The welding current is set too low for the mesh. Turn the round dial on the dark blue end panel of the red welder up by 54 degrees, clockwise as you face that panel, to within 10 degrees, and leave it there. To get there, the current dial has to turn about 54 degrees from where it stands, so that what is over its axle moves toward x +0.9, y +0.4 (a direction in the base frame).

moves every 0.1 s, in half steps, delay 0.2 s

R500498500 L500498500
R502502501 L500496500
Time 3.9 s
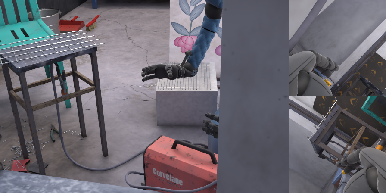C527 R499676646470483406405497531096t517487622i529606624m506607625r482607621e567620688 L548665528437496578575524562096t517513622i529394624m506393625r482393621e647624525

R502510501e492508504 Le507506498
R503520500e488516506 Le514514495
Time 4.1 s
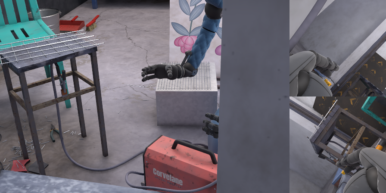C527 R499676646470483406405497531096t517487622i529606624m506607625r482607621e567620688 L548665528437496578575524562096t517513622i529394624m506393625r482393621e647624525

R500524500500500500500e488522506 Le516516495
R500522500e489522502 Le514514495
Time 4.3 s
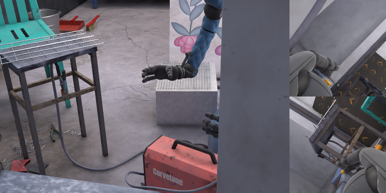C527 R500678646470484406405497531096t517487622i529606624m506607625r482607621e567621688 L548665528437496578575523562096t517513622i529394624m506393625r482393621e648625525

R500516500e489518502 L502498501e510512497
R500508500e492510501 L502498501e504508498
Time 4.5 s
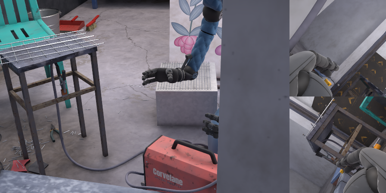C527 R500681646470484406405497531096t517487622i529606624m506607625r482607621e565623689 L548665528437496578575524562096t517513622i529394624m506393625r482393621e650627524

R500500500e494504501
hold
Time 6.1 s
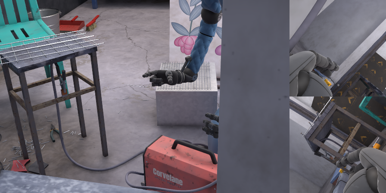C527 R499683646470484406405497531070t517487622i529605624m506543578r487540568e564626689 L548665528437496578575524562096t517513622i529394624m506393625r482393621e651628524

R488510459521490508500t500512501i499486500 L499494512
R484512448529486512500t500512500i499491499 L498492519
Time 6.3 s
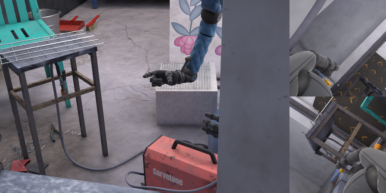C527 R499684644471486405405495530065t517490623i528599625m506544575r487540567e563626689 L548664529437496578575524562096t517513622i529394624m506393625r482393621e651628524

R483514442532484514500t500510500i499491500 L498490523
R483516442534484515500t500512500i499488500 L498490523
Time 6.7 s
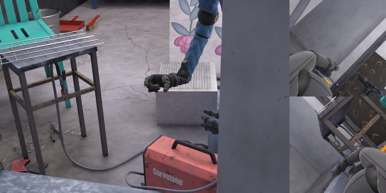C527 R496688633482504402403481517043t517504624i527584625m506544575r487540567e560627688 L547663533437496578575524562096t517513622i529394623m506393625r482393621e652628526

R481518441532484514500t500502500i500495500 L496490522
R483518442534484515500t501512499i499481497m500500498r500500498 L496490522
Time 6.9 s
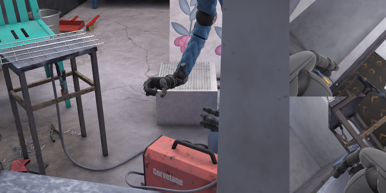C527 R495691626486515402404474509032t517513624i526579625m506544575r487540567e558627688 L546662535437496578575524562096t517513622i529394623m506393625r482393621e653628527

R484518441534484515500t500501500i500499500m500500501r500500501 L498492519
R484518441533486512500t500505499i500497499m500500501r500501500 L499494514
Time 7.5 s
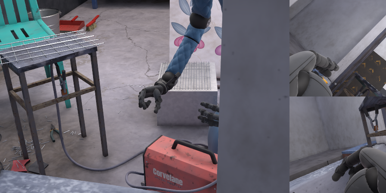C527 R489699607498549413410461481023t517519623i526573624m506544575r487540567e550630684 L545661540437496578575524562096t517513622i529394623m506393625r482393621e653628529

R487522440532486514500t500499500
R490522440532484514500
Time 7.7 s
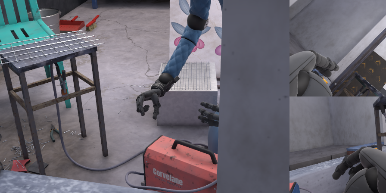C527 R488702601499559419414459470026t517518623i526575625m506544575r487540567e547631682 L545661540437496578575524562096t517513622i529394624m506393625r482393621e653628529

R493524440532484514500
R495526439532486514500
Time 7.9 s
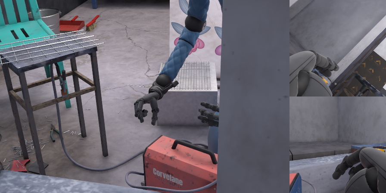C527 R486705594500568427418458461026t517517623i526576625m506544575r487540567e545632679 L545661540437496578575524562096t517513622i529394623m506393625r482393621e653628529

R498526446530488513500
R501520458526488509500
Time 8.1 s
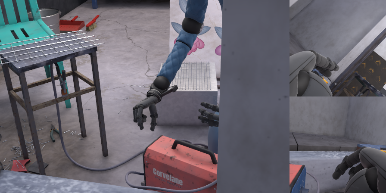C527 R486709588500577436423459451026t517517623i526576625m506544575r487540567e541633676 L545661540437496578575524562096t517513622i529394623m506393625r482393621e653628529

R502512474515492506500
hold
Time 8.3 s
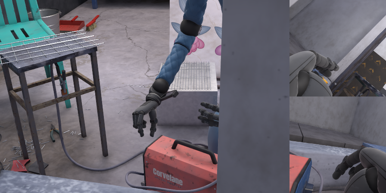C527 R486712582499583445427462443026t517517623i526576625m506544575r487540567e539634671 L545661540437496578575524562096t517513622i529394623m506393625r482393621e653628529

R503500500502500501500
hold
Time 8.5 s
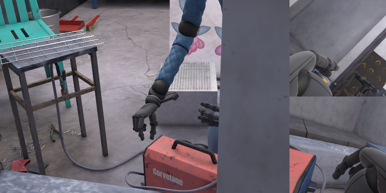C527 R486714580499586448429463440026t517517623i526576625m506544575r487540567e537634669 L545661540437496578575524562096t517513622i529394624m506393625r482393621e653628529

R500496500
hold
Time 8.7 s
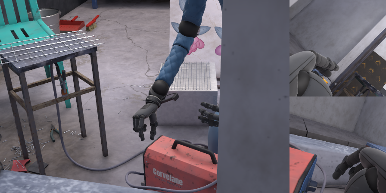C527 R486714580499586449429463440026t517517623i526576625m506544575r487540567e537635669 L545661540437496578575524562096t517513622i529394623m506393625r482393621e653628529

hold
R502494501 L502496501
hold
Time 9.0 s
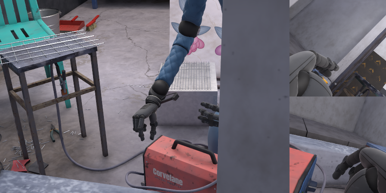C527 R486714580499586449429463440026t517517623i526576625m506544575r487540567e537635669 L546661540437496578575524562096t517513622i529394623m506393625r482393621e653628529

hold
R501500496t500501500
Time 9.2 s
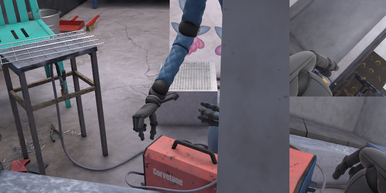C527 R486713580499586449429463440026t517517623i526576625m506544575r487540567e537634669 L546661540437496578575524562096t517513622i529394623m506393625r482393621e654628529

R503520470i500499500
R505538444t501511499i499490499m500500499r500500499
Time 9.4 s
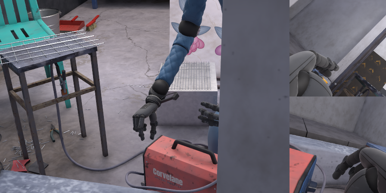C527 R486713580499586449429463440026t517517623i526576625m506544575r487540567e537634669 L546661540437496578575524562096t517513622i529394623m506393625r482393621e654628529

R507536443t500502500i500498500m500500499r500501500
R506524462t500508499i499493499r500500499
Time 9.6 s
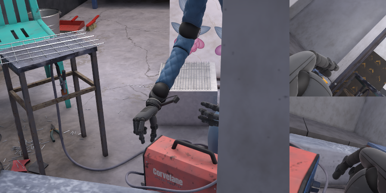C527 R486717576499586449429463440025t517518623i526575625m506544575r487540567e537635666 L546661540437496578575524562096t517513622i529394623m506393625r482393621e654628529

R505514476t499497501i500503501m500500501r500500501
R502508484m500500501
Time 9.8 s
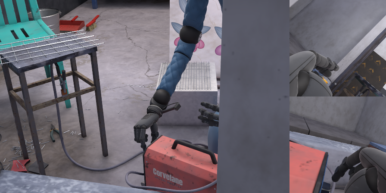C527 R487721570499586448429463440018t517522623i526570624m506544574r487541566e537637656 L546661540437496578575524562096t517513622i529394623m506393625r482393621e654628529

R500502493t500496501
Ri500501500
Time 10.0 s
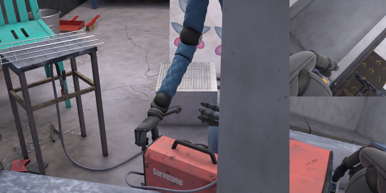C527 R487722568499586449429463440018t517523623i526570625m506544575r487540566e537638652 L546661540437496578575524562096t517513622i529394623m506393625r482393621e654628529

R502498501
Rt500505500i499496500
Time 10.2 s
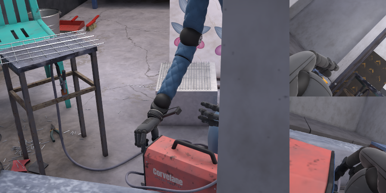C527 R487722567499586449429463440021t517520624i526572625m506544575r487540567e537638650 L546661540437496578575524562096t517513622i529394623m506393625r482393621e654627529

Rt500510500i499491500
Rt500512500i499488500
Rt501511497i499490497m500500499r500500499
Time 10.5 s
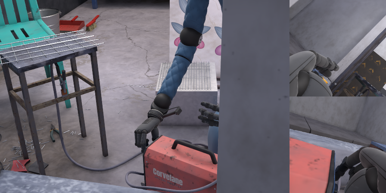C527 R487723568499586449429463440020t517521624i526572625m506544575r487540567e537638650 L546661540437496578575524562096t517513622i529394623m506393625r482393621e654627529

Rt500501500i500498500m500500499
Rt501510497i499489496
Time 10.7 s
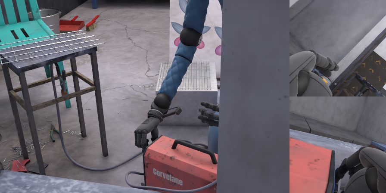C527 R487723567499586449429463440009t517528624i525565625m506544575r487540567e537638650 L546661540437496578575524562096t517513622i529394623m506393625r482393621e654627529

Rt502523492i498475490m500500497r500500497
Rt505536484i497464481
Rt505537483i497464480m500500497r500500497
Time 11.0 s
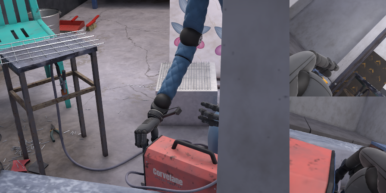C527 R487723567499586449429463440007t517530624i525563625m506544574r487540566e537638650 L546661540437496578575524562096t517513622i529394623m506393625r482393621e654628529

Rt506535484i497465481m500500497r500500497
Rt506533485i497468483m500500497r500500497
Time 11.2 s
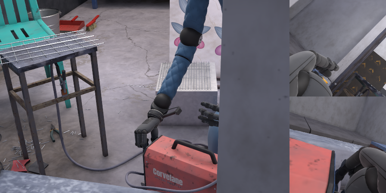C527 R487723567499586449429463440004t516532623i525561625m506544572r487540564e537638650 L546661540437496578575524562096t517513622i529394624m506393625r482393621e654628529

Rt506530487i498471485m500500497r500500497
Rt505526489i498473487m500500497r500500497
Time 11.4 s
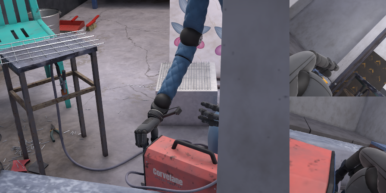C527 R487722567499586449429463440004t515532623i525561624m506544571r487540563e537638650 L546661540437496578575524562096t517513622i529394623m506393625r482393621e654628529

R500498503501500498500t505522492i498477490m500500497
R499498502509500494500t504521492i498478491m500500497r500501498
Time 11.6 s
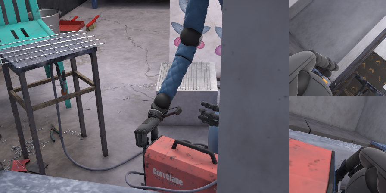C527 R487722567499586449429463440004t515532623i525561625m506544569r487540561e537638650 L546661540437496578575524562096t517513622i529394623m506393625r482393621e654628529

R497496498517498488500t504520493i498479492m500500497r500501498
R496494495523498482500t504519494i499480492m500501498
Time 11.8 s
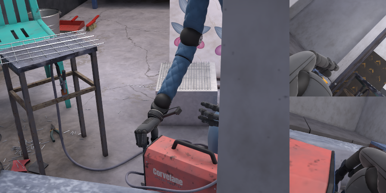C527 R487722567499586449429463440004t516532623i525562625m506544567r487540559e537638650 L546661540437496578575524562096t517513622i529394623m506393625r482393621e654628529

R496494495527500480500t504518494m500501498r500501499
R496496495527500480500i499481493
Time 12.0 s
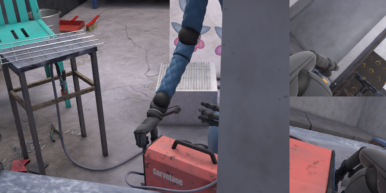C527 R487722567503589454427470438005t516532623i525562625m506544565r487541558e534637653 L546661540437496578575524562096t517513622i529394623m506393625r482393621e654628529

R498496496527500480500t504518494i499482493r500501499
R498496496528498479500t504520493i499481492
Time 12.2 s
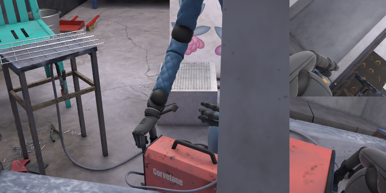C527 R487722567510593463426482436005t516531623i525561625m506545564r487542557e526635655 L546661540437496578575524562096t517513622i529394623m506393625r482393621e654628529

R498498496530498477500
R498498496528500479500t504521492i498479491
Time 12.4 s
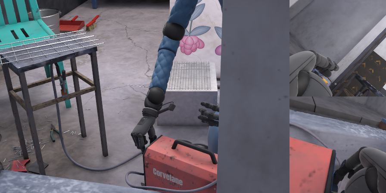C527 R487722567516595473425494435006t516531623i525561625m506545563r487542557e517631654 L546661540437496578575524562096t517513622i529394623m506393625r482393621e654628529

R500500497528500479500t504523492i498478491e440458440
R498500499528498479500t505524491i498477490
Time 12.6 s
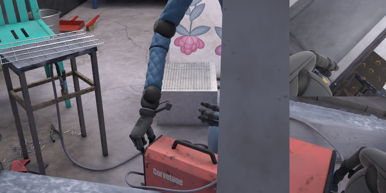C527 R487722567524596483425507434005t516531623i525561625m506545563r486543556e508626650 L546661540437496578575524562096t517513622i529394623m506393625r482393621e654628529

R498500499528498479500t505525491i498476489
R498500499530500480500
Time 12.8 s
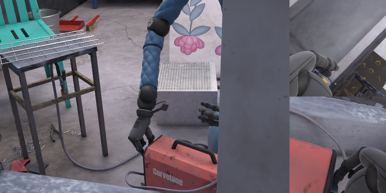C527 R486722567532595493426520436005t516531623i525561625m506545563r486543556e502622645 L546661540437496578575524562096t517513622i529394623m506393625r482393621e654628529

R498500499530500480500t504524491
R498500499524498481500i498477490
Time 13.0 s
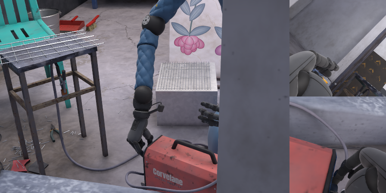C527 R486722566539592503428532439005t516531623i525561625m506545563r486543556e498619638 L546661540437496578575524562096t517513622i529394623m506393625r482393621e654628529

R500500500519498484500
R502498501512500491500
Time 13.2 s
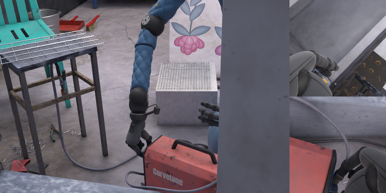C527 R486722566546588513431544443005t516531623i525561625m506545563r486543556e498617630 L546661540437496578575524562096t517513622i529394623m506393625r482393621e654628529

hold
hold
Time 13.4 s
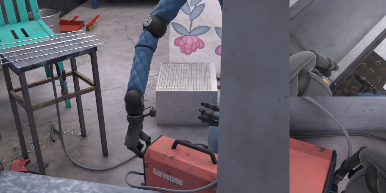C527 R486723566551584519434553447005t516531623i525561625m506545563r486543556e500617624 L546661540437496578575524562096t517513622i529394623m506393625r482393621e654628529

Rt504517494i499483493
Rt501506498i499494498
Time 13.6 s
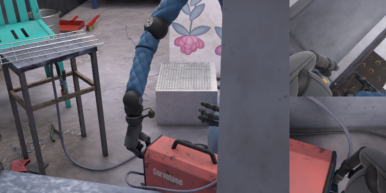C527 R486723566552583521434555448005t516531623i525561625m506545563r486543556e501617622 L546661540437496578575524562096t517513622i529394623m506393625r482393621e654628529

Rt500499500i500501500
Rt500499500i500501500
Rt500498500i500501500
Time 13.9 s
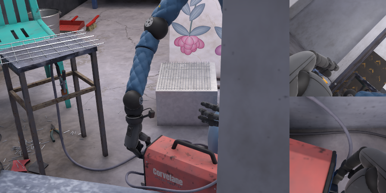C527 R486722566552583521434555448006t516531623i525562625m506545563r486543556e501617622 L546661540437496578575524562096t517513622i529394624m506393625r482393621e654628529

Rt500498500i500502500
Rt500494500i500505500m500500502r500499502
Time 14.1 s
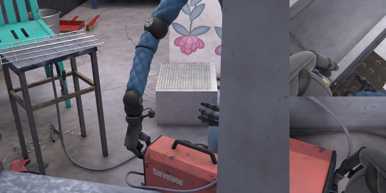C527 R486723566552583521434555448008t516529623i525564625m506545563r486543556e501617622 L546661540437496578575524562096t517513622i529394623m506393625r482393621e654628529

Rt501493500i501508499m500499506r500499505
Ri501506500m500500506r500498507
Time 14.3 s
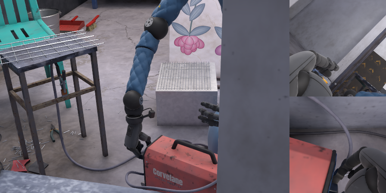C527 R486723566552583521435555448010t516528623i525565625m506545563r486543556e501617622 L546661540437496578575524562096t517513622i529394623m506393625r482393621e654628529

Ri500503500m500500506r500498506
R500494503t500497500i500502500m500500506r500499505
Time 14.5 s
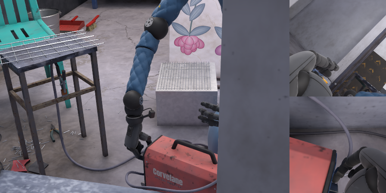C527 R486723566552583521435555448017t516524623i526570625m506544567r487541559e501617622 L546661540437496578575524562096t517513622i529394623m506393625r482393621e654628529

R493484510496500502500t500492500i501507500r500500504
R481470518492500507500t500487500i501512500m500499504
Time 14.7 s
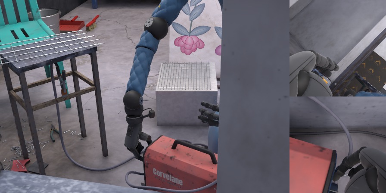C527 R486723566552583521435555448019t517522623i526571625m506545570r487540563e501617622 L546661540437496578575524562096t517513622i529394623m506393625r482393621e654628529

R474452528487500510500t500488500i501512500
R473438537484500511500t500492500
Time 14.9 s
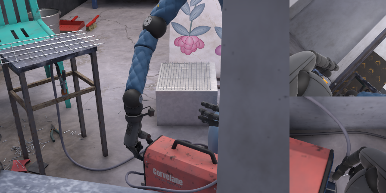C527 R485721568551584519434553447025t517518623i526575625m506544573r487540566e499617625 L546661540437495578575524562096t517513622i529394624m506393625r482393621e654628529

R475430541483500512500e455460594
R481430538484500511500e465462586
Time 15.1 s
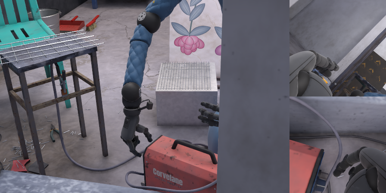C527 R481716571547587515432547444037t517510623i527583625m506543575r487540567e494614633 L546661540437495578575524562096t517513622i529394623m506393625r482393621e654628529

R487442530487500508500e480472567
R492458521489500504500
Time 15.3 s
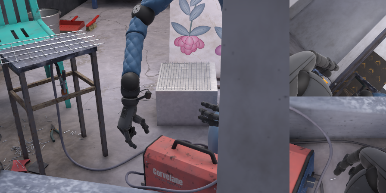C527 R478708575543590510429540441040t516508623i527585625m506543575r487540567e489610644 L546661540437496578575524562096t517513622i529394623m506393625r482393621e654627529

R497476510493500502500
hold
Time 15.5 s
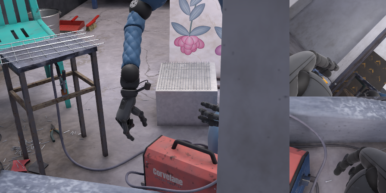C527 R477703578540591505428535440040t516507623i527585625m506543575r487540567e486606653 L546661540437495578575524562096t517513622i529394624m506393625r482393621e654628529

R502498501
hold
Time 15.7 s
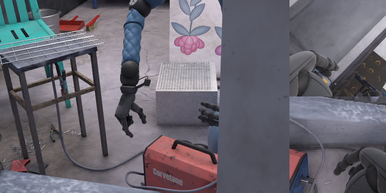C527 R477701578539592503428533439040t516507623i527585625m506543575r487540567e486605656 L546661540437496578575524562096t517513622i529394623m506393625r482393621e654628529

hold
hold
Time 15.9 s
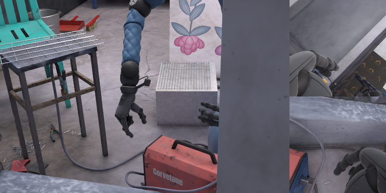C527 R477701579540592503428533439040t516507623i527585625m506543575r487540567e486605656 L546661540437496578575524562096t517513622i529394623m506393625r482393621e654628529

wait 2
R503498500
hold
R502498501
hold
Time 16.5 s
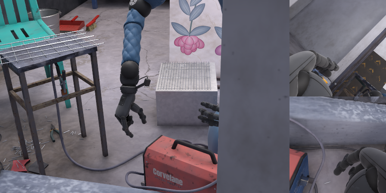C527 R477701579540592504428533439040t516507623i527585625m506543575r487540567e486605656 L546661540437496578575524562096t517513622i529394623m506393625r482393621e654628529

hold
hold
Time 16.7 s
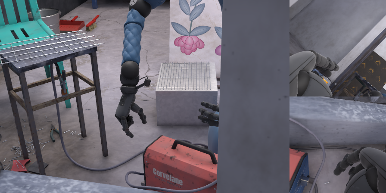C527 R477701579540592504428533439040t516507623i527585625m506543575r487540567e486605656 L546661540437496578575524562096t517513622i529394623m506393625r482393621e654628529

hold
hold
